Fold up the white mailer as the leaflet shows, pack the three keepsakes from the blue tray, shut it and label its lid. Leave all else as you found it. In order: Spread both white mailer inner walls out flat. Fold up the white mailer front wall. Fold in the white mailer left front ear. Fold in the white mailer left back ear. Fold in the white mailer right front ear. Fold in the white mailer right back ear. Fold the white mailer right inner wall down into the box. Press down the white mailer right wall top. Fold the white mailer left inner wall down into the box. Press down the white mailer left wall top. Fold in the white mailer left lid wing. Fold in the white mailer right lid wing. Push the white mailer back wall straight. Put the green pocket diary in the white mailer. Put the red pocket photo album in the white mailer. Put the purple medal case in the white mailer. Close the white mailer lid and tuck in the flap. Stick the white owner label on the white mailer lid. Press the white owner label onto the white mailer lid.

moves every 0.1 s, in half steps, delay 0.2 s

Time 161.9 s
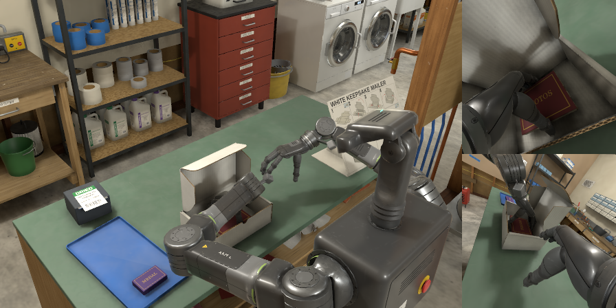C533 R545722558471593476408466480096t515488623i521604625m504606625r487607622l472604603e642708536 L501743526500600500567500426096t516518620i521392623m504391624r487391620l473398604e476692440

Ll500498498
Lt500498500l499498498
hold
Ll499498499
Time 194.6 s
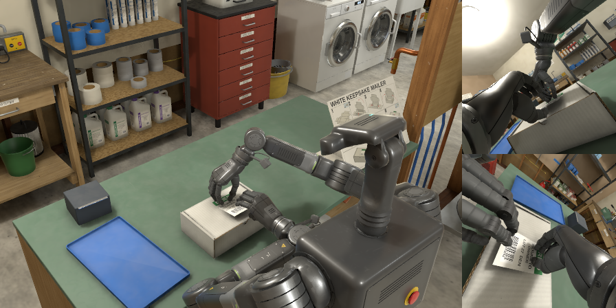C533 R498728532498600499411497455016t515531624i521563625m504563625r487563622l473565609e591702529 L517721515445557561538582458037t515479624i521427626m504427625r488427622l473425610e487732434

hold
Rm500500501
Rt497498501
L496500500
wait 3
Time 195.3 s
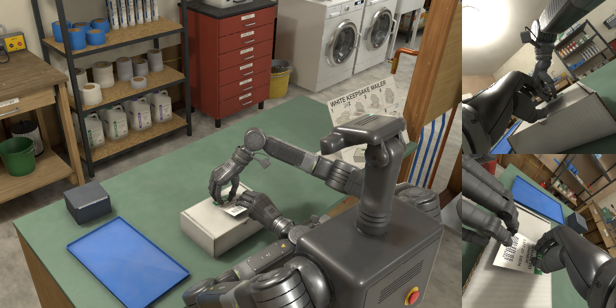C533 R498728532498600499411497455016t515532625i521563625m504562626r487563622l473565609e591702529 L516721515445557561538582458037t515479624i521427626m504427625r488427622l473425610e487731434

R500504502 L473490471496500496500e489518464
R502496498 L446482440492500494500e478532427
R515494482t496497500 L414476413490500490500e457530401
R527496467t497497500 L403472407488500488500e437504402
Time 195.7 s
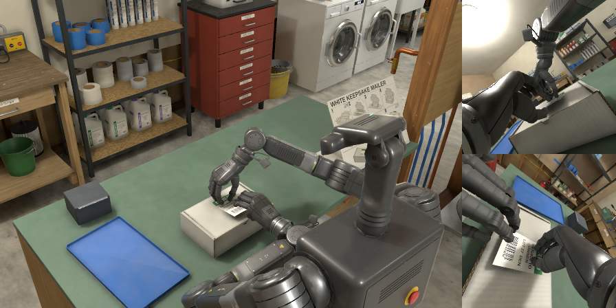C533 R498727533498600499411497455015t515532625i521563625m504562626r487563622l473565609e591702529 L514720512446559560539581457037t515479624i521427626m504427625r488427622l473425610e486732432

R527500469t501500499 L391466411482500483500e423478408
R515504482t503501499 L386466421479500481500e419458412
R504508496t503502500 L378466432475500477500e419444412
R500508498 L378470440473498477500e424436416
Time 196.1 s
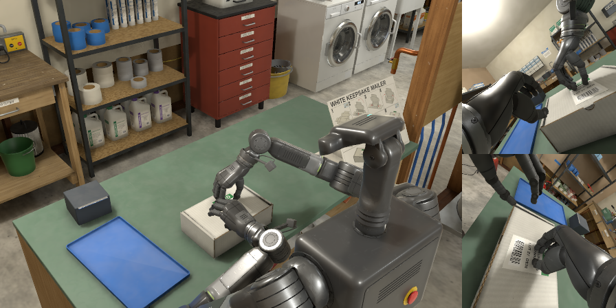C533 R502727528498600499411497455018t512529625i521563625m504562626r487563622l473565609e595704530 L498716497451567556545574450037t515479624i521427626m504427625r488427622l473425610e475734414

R502500500 L397472451477498479500e440440428
R504494496 L429482464482500485500
R517492482 L465488481
R529494469 L488494492496500496500
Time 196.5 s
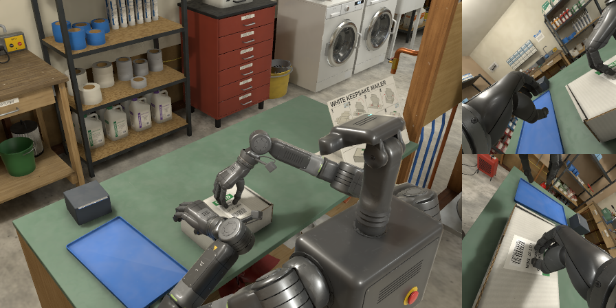C533 R502728528497600499411497455017t514530625i521563625m504562626r487563622l473565609e595704530 L475711485461582543555558439037t515479624i521427626m504427625r488427622l473425610e461723397

R529500471
R518506485 L504498500
R506508496
R500508500
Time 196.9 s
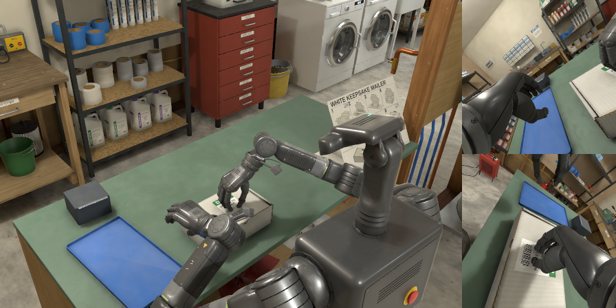C533 R506727523498600499411497455016t515531625i521563625m504562626r487563622l473565609e599706530 L471710483465585540557553437037t515479624i521427626m504427625r488427622l473425610e458720393

R500500498
R504492496
R517490480t499500500
R529492469
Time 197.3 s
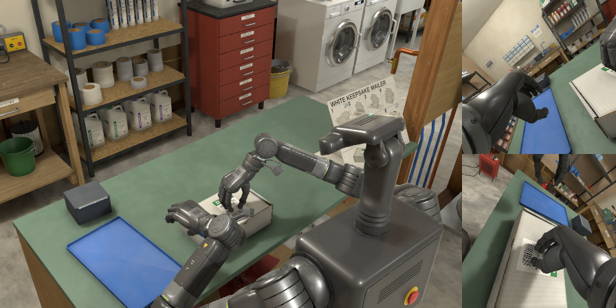C533 R506728523498600499411497455016t515531625i521563625m504562626r487563622l473565609e600706530 L471710483465585539557553437037t515479624i521427626m504427625r488427622l473425610e458720394

R527502471
R516506486
R504508496
hold
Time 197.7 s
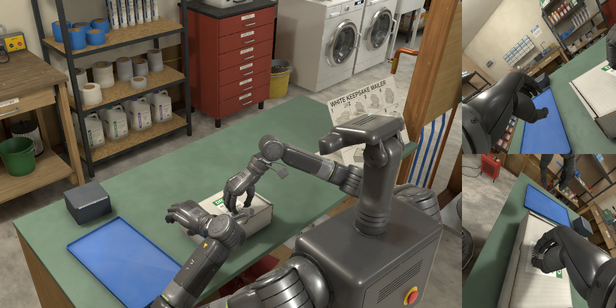C533 R510727519497600499411497455016t515531625i521563625m504562626r487563622l473565609e603708530 L471710483465585540557553437037t515479624i521427626m504427625r488427622l473425610e458720394

R502492498
R506476502
R525454521498500506500
R549440543496502510500
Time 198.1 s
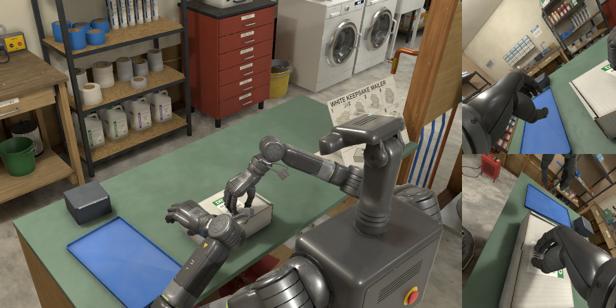C533 R511728519498600499411497455016t515531625i521563625m504562626r487563622l473565609e604708530 L471710483465585539557553437037t515479624i521427626m504427625r488427622l473425610e458720394

R574440564494506514500
R586448575494512516500
R590460583494518516500
R590466585494522516500
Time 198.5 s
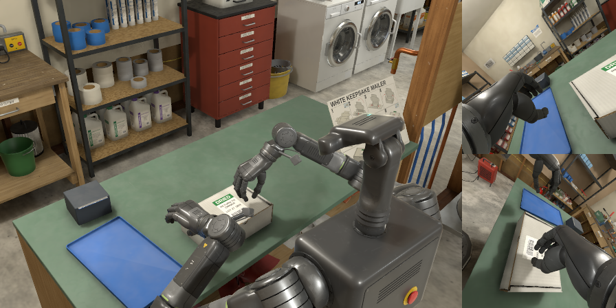C533 R520717527491600496410490457016t515531625i521563625m504562626r487563622l473565609e611705532 L471710483465585540557553437037t515479624i521427626m504427625r488427622l473425610e458720394

R590470585494524514500
R588474581496524514500e592486489
R572480564496520510500
R551484547498516508500
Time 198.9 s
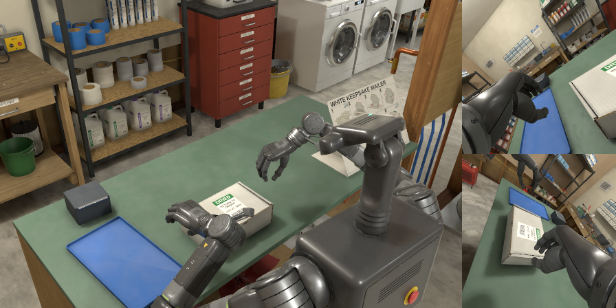C533 R536711543480598494407479471016t515531625i521563625m504562626r487563622l473565609e629704531 L471710483465585539557553437037t515479624i521427626m504427625r488427622l473425610e458720394

R525490525
R510494508500504502500
hold
hold
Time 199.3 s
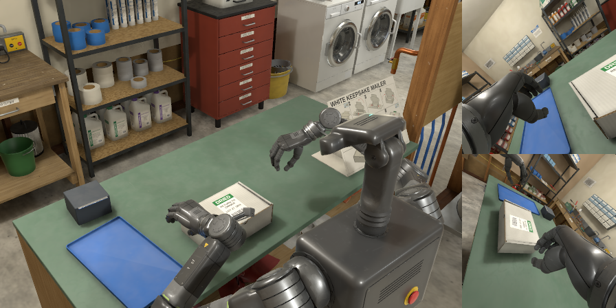C533 R545709552475597495406474480016t515531625i521563625m504562626r487563622l473565609e640702530 L471710483465585539557553437037t515479624i521427626m504427625r488427622l473425610e458720394

R500498498
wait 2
L502498496
R500498500
hold
L500498498
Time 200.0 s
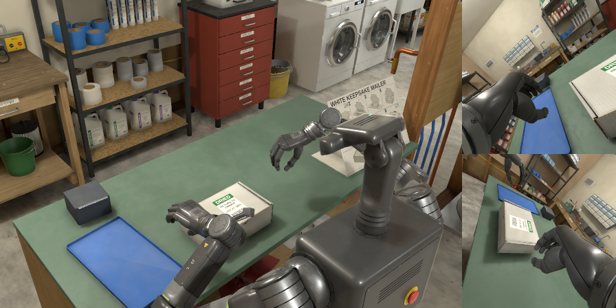C533 R545709552474597495406474480016t515531625i521563625m504562626r487563622l473565609e640702529 L471710483465585539557553437037t515479624i521427626m504427625r488427622l473425610e458720394

hold
hold
hold
hold
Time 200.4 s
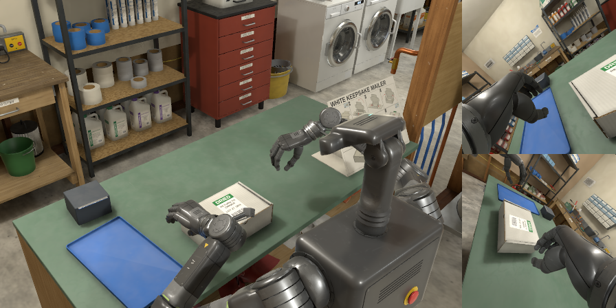C533 R545709552474597495406474480016t515531625i521563625m504562626r487563622l473565609e640702529 L471710483465585539557553437037t515479624i521427626m504427625r488427622l473425610e458720394

hold
hold
hold
hold
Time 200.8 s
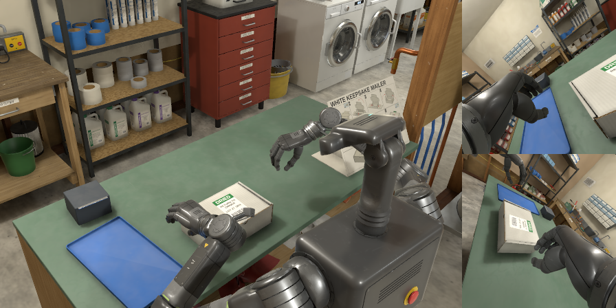C533 R545709552474597495406474480016t515531625i521563625m504562626r487563622l473565609e640702529 L471710483465585539557553437037t515479624i521427626m504427625r488427622l473425610e458720394

done
